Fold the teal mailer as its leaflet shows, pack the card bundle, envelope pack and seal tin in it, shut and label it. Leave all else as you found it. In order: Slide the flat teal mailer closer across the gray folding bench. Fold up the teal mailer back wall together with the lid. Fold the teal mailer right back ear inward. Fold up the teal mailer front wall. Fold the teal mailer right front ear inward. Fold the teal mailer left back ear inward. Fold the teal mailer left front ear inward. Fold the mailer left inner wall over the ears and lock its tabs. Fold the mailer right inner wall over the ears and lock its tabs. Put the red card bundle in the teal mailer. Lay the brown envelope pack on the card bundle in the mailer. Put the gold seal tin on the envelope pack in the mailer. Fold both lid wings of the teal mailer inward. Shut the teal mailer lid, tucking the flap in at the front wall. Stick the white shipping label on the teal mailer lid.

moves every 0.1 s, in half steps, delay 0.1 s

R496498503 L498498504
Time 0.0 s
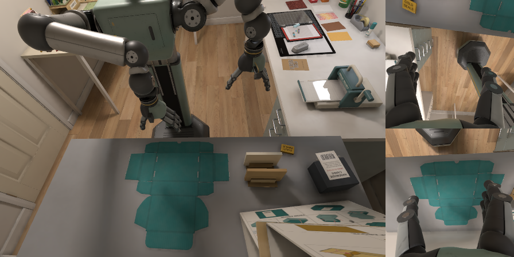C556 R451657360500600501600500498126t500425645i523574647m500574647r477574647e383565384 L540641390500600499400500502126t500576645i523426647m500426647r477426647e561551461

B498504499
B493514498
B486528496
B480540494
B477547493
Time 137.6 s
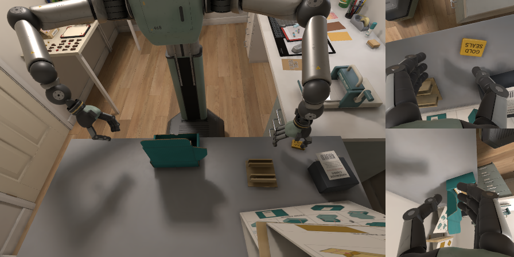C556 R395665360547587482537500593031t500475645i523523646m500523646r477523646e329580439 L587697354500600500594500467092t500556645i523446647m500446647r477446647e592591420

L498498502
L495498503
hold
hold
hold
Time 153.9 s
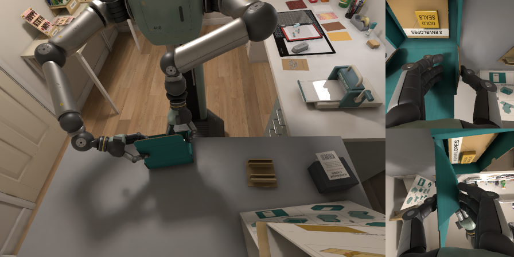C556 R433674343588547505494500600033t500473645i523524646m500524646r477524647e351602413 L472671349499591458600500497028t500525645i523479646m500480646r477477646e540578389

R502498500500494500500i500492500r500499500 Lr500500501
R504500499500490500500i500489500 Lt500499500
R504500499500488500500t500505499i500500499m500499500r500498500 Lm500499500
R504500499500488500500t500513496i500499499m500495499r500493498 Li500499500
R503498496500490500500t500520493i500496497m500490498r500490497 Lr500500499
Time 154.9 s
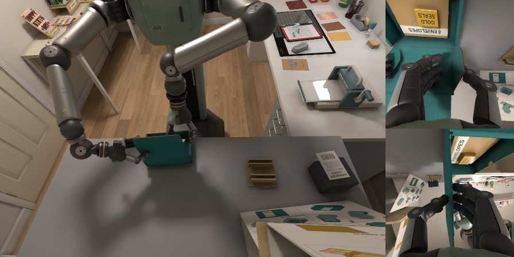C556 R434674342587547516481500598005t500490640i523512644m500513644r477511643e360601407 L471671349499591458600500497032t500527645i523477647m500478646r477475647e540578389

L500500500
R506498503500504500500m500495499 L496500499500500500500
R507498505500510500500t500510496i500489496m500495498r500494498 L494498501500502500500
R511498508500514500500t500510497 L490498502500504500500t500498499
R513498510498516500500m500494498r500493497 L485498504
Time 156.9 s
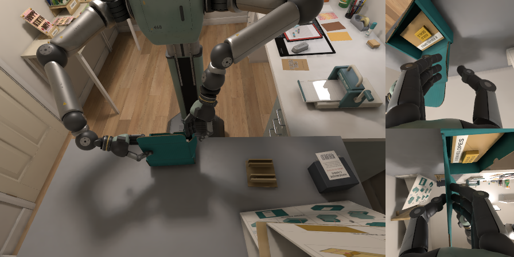C556 R437674342588547503497500600004t500488644i523508646m500509645r477510645e352603413 L487664349468587463577501437031t500524645i523476647m500476646r477476647e575578405

Rm500496498r500492497
Rt500507498i500494497r500493497
Rt500506498m500497498 L504496503498504502500
R502496500 L509490505495514503500
R500496498t500506498m500497499 L517486505493528507500
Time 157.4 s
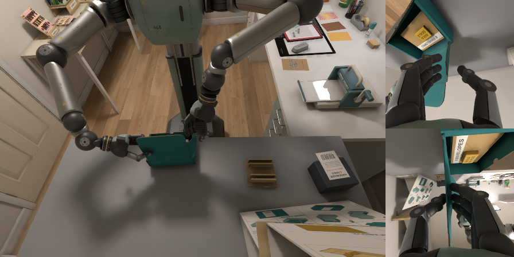C556 R437674342588547503497500600004t500488644i523508646m500509645r477510645e352603413 L487664350467587463576501435031t500525645i523476647m500476646r477476647e575578406

Ri500495498 L525490496487544516500
L528500486486554526500
L528510478483558530500
L522516475483556532500e518536517
Rt500505498m500498499r500494497 L514524474487556534500e492532489
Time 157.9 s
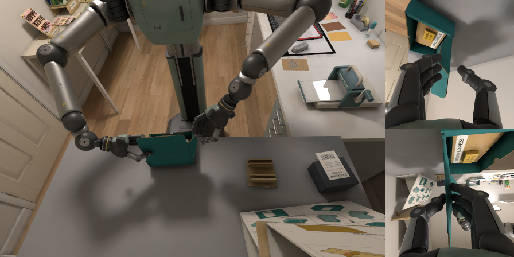C556 R437674342588547503497500600004t500487645i523508646m500509645r477510645e352603412 L493664346437573475540503408031t500525645i523476647m500476646r477476647e588586417

L506530473491556535500
L500534474493552533500
Rt500507498i500494498m500497499r500493497 L495536479495546530500
L494524487499534522500
L497514493500522514500
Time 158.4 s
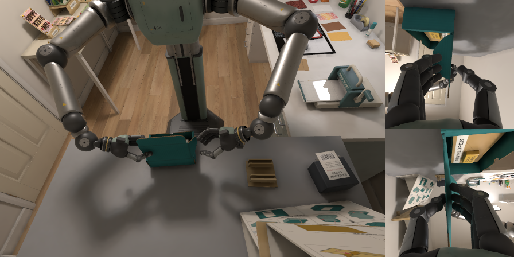C556 R437674342588547503497500600005t500487645i523508646m500509645r477510645e352603412 L493672340414550507492500400031t500525645i523476647m500476646r477476647e580596408

L498504500
hold
Rt500506498i500495498r500494498
Ri500496498r500495498
Rt500505498m500498499
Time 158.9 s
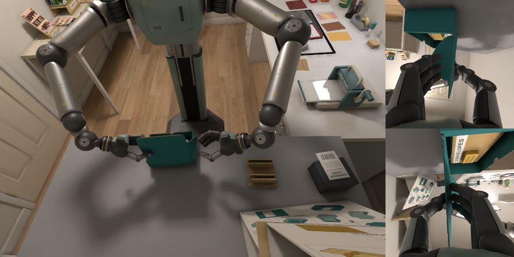C556 R437674342588547503497500600004t500487645i523508646m500509645r477510645e352603412 L493674339412547513486500401031t500525645i523476647m500476646r477476647e574599404

Rr500495498
L498498502
hold
hold
L495498507500496500500
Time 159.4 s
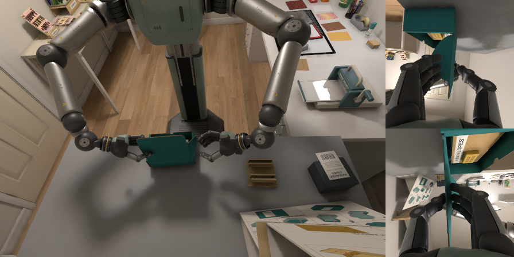C556 R437674342588547503497500600005t500487645i523508646m500509645r477510645e352603412 L493674339413547512486500401031t500525645i523476647m500476646r477476647e574599404

L490498515500494500500
L483498522500492500500
L472498524500490500500
L465498519500492500500
L458498510500496500500
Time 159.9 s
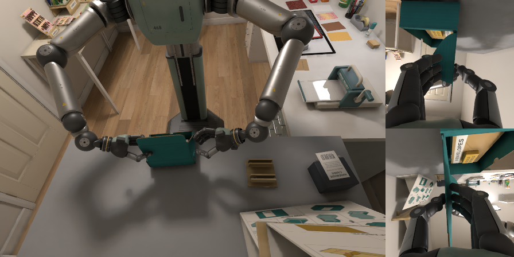C556 R437674342588547503497500600005t500487645i523508646m500509645r477510645e352603412 L488674343412547506493500400031t500525645i523476647m500476646r477476647e578600407

L457500503
L459500502
L469498501
L479498503r500499500
hold
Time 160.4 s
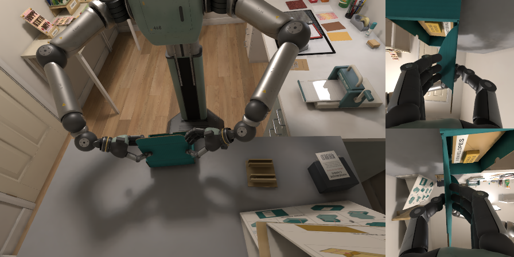C556 R436674342588547503497500600005t500487645i523508646m500509645r477510645e352603412 L478674343412547506494500400031t500525645i523476647m500476646r477476646e575602405

L498498502
hold
hold
L498498502t500498500i500502500m500501500r500500501
L497498504500498500500t500494500i500505500m500505500r500499500
L495498505t500491500i500509500m500508500r500500501
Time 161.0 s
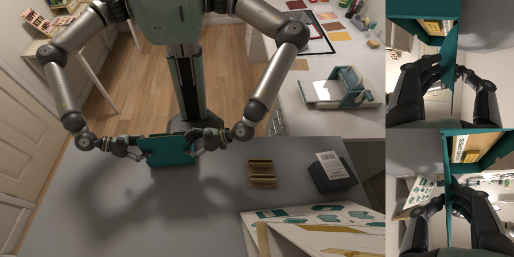C556 R437674342588547503497500600005t500487645i523508646m500509645r477510645e352603412 L477674343412547506494500400031t500525645i523476647m500476646r477474647e575602404

L493498505498498500500t500489500i500511500m500511500r500501500
L490498502498498500500t500499500i500501500m500502500
R502498502 L488500502500498500500t500497498i500499499m500499499r500505498
L484500500m500499499r500505499
L483498495t500493498i500504499m500505499r500508499
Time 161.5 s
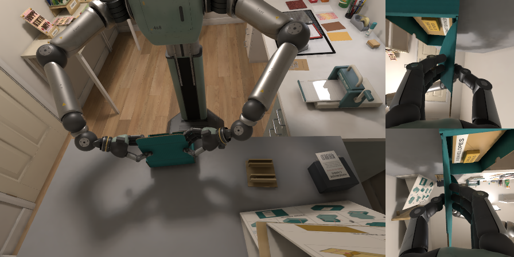C556 R436674342588547503497500600005t500487645i523508646m500509645r477510645e352603412 L476674343412547504495500400018t500518645i523484647m500482647r477475647e575603405

L483498493r500506500
L485498494m500506499
L486498496t500496499
L490496497t500496499i500503499m500504499r500503499
Lt500496499m500504499r500503499
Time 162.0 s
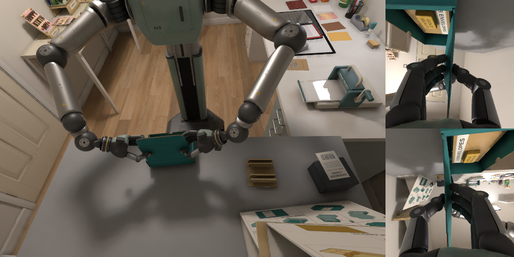C556 R436674342588547503497500600005t500487645i523508646m500509645r477510645e352603412 L472674341412547504496500400009t500512643i523487646m500486646r477482646e572603402

Lt500495499i500504499m500505499r500503499
L498498502i500504499r500503500
Lt500494498i500505499m500505499r500503500
L497498504t500494498i500506499m500505499r500503500
R504498503 L500498500t500493497i500506498m500506498r500503499
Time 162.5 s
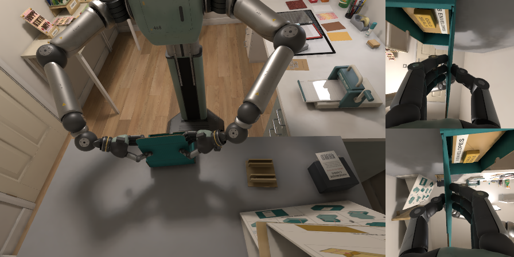C556 R437674342588547503497500600005t500487645i523508646m500509645r477510645e352603412 L471674341412547504496500400004t500510643i523489645m500488645r477486645e571604402

R506498501 L503498494500504500500t500492497i500507498r500503499
R512498498 L506498487500508500500t500491496i500508497m500507498r500504499
R517498495 L511498479500512500500t500490496m500508498
R517498495 L511498479500512500500i500508497r500504499
R513498496t500506498i500495498m500497499 L508498485500510500500t500489495i500509497m500508497r500505498
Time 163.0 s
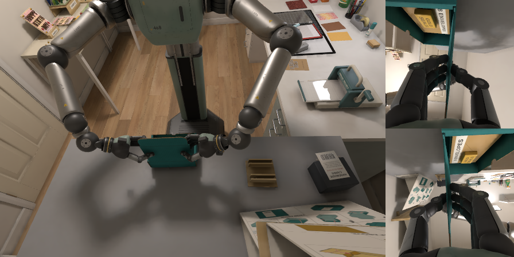C556 R439674340588547503497500600005t500487645i523508646m500509645r477510645e353604411 L474674337412547510489500401003t500509643i523490645m500489646r477487645e568603400

R510496500r500495498 L505496493
L502496498498502500500t500490496i500508497
Lt500491496
Li500507497m500507498r500504499
Lt500491497
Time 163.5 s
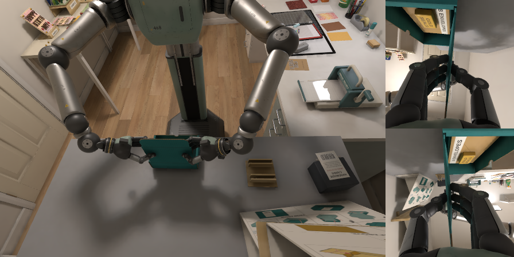C556 R440674340588547503497500600004t500487645i523508646m500509645r477509645e354604410 L475674335413547512486500401003t500509643i523490646m500489646r477487645e564602398

R502500502500500500500t500503499i500497499m500498499r500497499 Lt500496499i500504499m500503499r500502500
R499498504t500499500i500499500m500499500r500499500 L499498506t500500499i500501500m500500499r500500499
R497498508i500501500m500501500r500501500 L501498508t500501500i500499500m500499500r500499500
R495498509t500499500 L504498513
R490498511t500499500i500502500m500502500r500501500 L508500515t500501500i500498500m500499500r500499500
R488498512t500499500r500501500 L510500514m500499500r500499500
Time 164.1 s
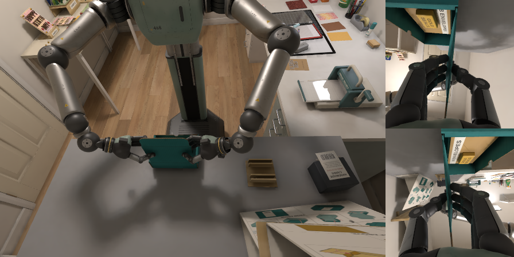C556 R439674341588547503497500600008t500485645i523509646m500511645r477511646e354604411 L475674337413547513486500401007t500512644i523489646m500487646r477485646e565602398

R486498512t500496500i500505500m500505500r500505500 L510498514t500504499i500495500m500495500r500495500
R486500512t500491499i500511500m500510501r500510500 L510498512t500510500i500490501m500490500r500490500
R488498514t500487499i500514500m500513501r500515499 L512498512t500516500i500487501m500487500r500485500
R488498514t500484498i500515500m500515501r500518499 L514498512t500520499i500486500m500487500r500481499
R488498512t500482498i500514500m500514501r500520499 L512498512t500517500i500487500m500488500r500479499
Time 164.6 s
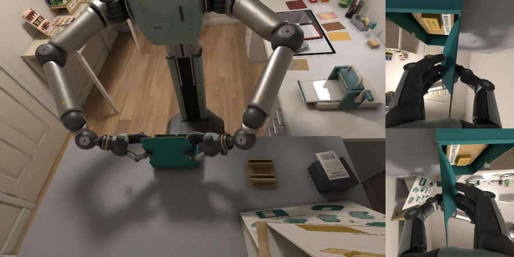C556 R436674344588547503497500600028t500475645i523520646m500521646r477523646e351603413 L478674339413547512486500401029t500523645i523479647m500477646r477473646e569602400

R490498513t500487500i500513500m500514500r500514500 L510498512t500513500i500487500m500488500r500479498
R486498514t500490501i500513500m500513500r500509501 L517498511t500510500i500487500m500488500r500485499
R478500513t500492501i500512500m500513500r500507501 L525498510t500508500i500489500m500490500r500496501
R466498511t500491501i500512500m500513500r500508501 L533498507i500493500r500503502
R456498509t500492500i500510500 L544500503r500506502
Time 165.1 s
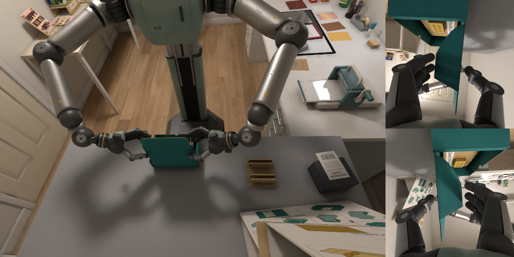C556 R431674347588547503497500600064t500459645i523539647m500540647r477542646e347602416 L483674342413547512486500401062t500541644i523461647m500461646r477452645e572601402

R455498505t500494500m500505500 L544500501r500506501
R465498505 L536498502
R477498503 L522498501
R491498503 L508498501
Lr500501500
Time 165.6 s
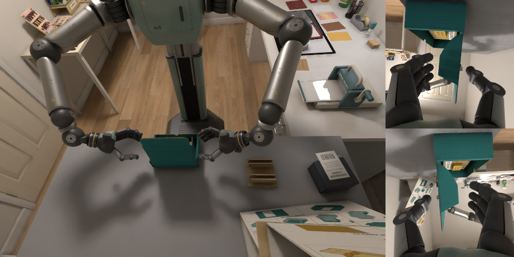C556 R422674347588547503497500600077t500452645i523547647m500547647r477547647e344601419 L492674342413547512486500401066t500543644i523459647m500459646r477458647e576600405

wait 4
L501496504
hold
hold
hold
R498500500508506501500 L500486502499500494500t500496501i500503500m500504501r500503500
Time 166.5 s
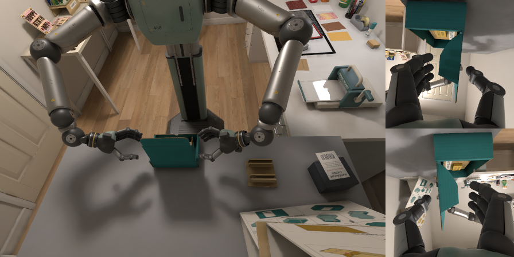C556 R422674347588547503497500600077t500452645i523547647m500547647r477547647e344601419 L493674342413547513486500401066t500543644i523459647m500459646r477459647e576600405

R496502499516512500500 L500470502498498486500t500493501i500507500m500507501r500507500
R490504498527520498500 L498446500498496475500t500489500i500510500m500510500r500510500
R488508496539526498500 L498430500497494465500t500488500i500512500m500512500r500512500e492410497
R487510492547530497500 L492420499494494459500t500488500i500512500m500512500r500512500
R488512486551534496500 L486420498495494457500t500497500i500502500m500502500r500502500
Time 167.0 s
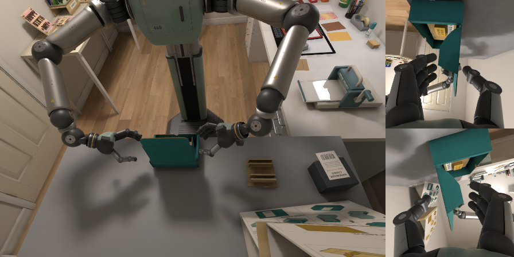C556 R420675346589546500511480597077t500452645i523547647m500547647r477547647e343604420 L493664341422561509489501401049t500534645i523468647m500468647r477467647e577586405

R491514480553532496500 L476434498496494459500t500490498i500505499m500505499r500505499
R496516473555530496500 L464442498498496459500t500498500i500502500m500502500r500502500
R499516467555528496500 L455452501498496461500i500501500m500501500r500502500
R501516466556528494500 L449456502497496465500t500493498i500504499m500504499r500504499
R507518469556528494500 L447464502497498465500t500500501i500501500m500501500r500501500
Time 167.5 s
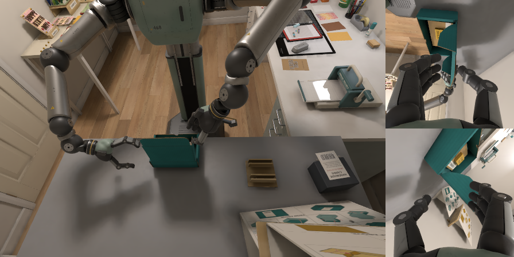C556 R418680339590544497535435567077t500452645i523547647m500547647r477547647e349611417 L485647340450587503494500400034t500526645i523475647m500475647r477474647e563563402

R513518468555528496500 L443470503498498463500t500498500m500502500r500501500
R523520467555526496500 L439482505498498461500t500494498i500504499m500504499r500504499
R533522469553526496500 L437494504500500464500t500501500i500499500m500499500r500499500
R548520475545522499500 L443506503499500467500t500496499i500502500m500502500r500502500
R559516485535516499500 L455516503498500473500t500503502i500499501m500499501r500500501
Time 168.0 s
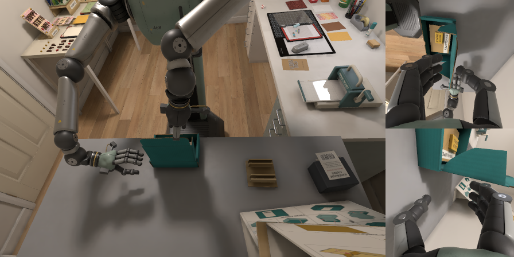C556 R423686330591542497542410515077t500452645i523547647m500547647r477547647e366617406 L469641340482598501496500400026t500522644i523478646m500478646r477477646e532551397

R569512498520510501500 L471522504498500484500t500502501
R580508506510506502500 L481526503500500490500
R579504510504504501500 L490526502499500494500
R571506513 L491524503499500496500
R553504512500500500500 L495518503501500496500
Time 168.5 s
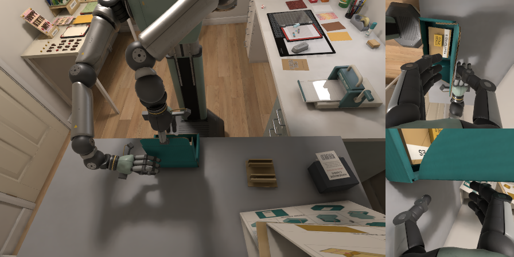C556 R441690328591542496542410494077t500452645i523547647m500547647r477547647e376622404 L461647340498600500496500400029t500524645i523476647m500477647r477477647e513553396

R535500509 L495512503
R517496505
hold
hold
hold
